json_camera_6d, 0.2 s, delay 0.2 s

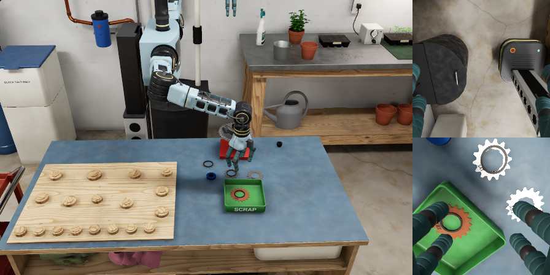R 130 93 1484, 0 81 58, 70 -42 58, 59, tips 19 -38 131, 19 38 131, -19 38 131, -19 -38 131. L 136 -708 2129, 0 82 57, -1 57 -82, 112, tips 19 66 131, 19 -66 131, -19 -66 131, -19 66 131. Base. Camera 1031, 0 -82 -57
{"right": {"position": [0.130, 0.093, 1.484], "rotation": [-0.715, -0.405, 0.570, 0.699, -0.418, 0.580], "gripper": 0.059, "thumb": [0.019, -0.038, 0.131], "index": [0.019, 0.038, 0.131], "middle": [-0.019, 0.038, 0.131], "ring": [-0.019, -0.038, 0.131]}, "left": {"position": [0.136, -0.708, 2.129], "rotation": [1.000, 0.010, -0.009, -0.013, 0.569, -0.822], "gripper": 0.112, "thumb": [0.019, 0.066, 0.131], "index": [0.019, -0.066, 0.131], "middle": [-0.019, -0.066, 0.131], "ring": [-0.019, 0.066, 0.131]}, "base": [0.000, 0.000, 0.000]}

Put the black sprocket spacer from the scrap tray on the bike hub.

{"right": {"position": [0.127, 0.173, 1.449], "rotation": [-0.742, -0.384, 0.549, 0.670, -0.424, 0.610], "gripper": 0.060, "thumb": [0.019, -0.038, 0.131], "index": [0.019, 0.038, 0.131], "middle": [-0.019, 0.038, 0.131], "ring": [-0.019, -0.039, 0.131]}, "left": {"position": [0.136, -0.708, 2.129], "rotation": [1.000, 0.010, -0.009, -0.013, 0.570, -0.822], "gripper": 0.112, "thumb": [0.019, 0.066, 0.131], "index": [0.019, -0.066, 0.131], "middle": [-0.019, -0.066, 0.131], "ring": [-0.019, 0.066, 0.131]}, "base": [0.000, 0.000, 0.000]}
